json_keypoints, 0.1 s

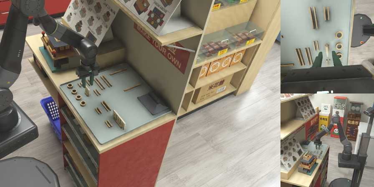R 489 -90 86, 0 0 -100, -99 17 0, 32. Base. Camera -240 -1009 1179, 57 44 -69, 70 -70 12
{"arm": {"points": [489.0, -90.0, 205.7, 514.4, -94.2, 85.6, 463.4, -85.3, 85.7]}, "base": [0.0, 0.0, 0.000]}

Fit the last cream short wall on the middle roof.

{"arm": {"points": [488.7, -89.2, 197.2, 514.1, -93.4, 77.2, 463.1, -84.4, 77.2]}}
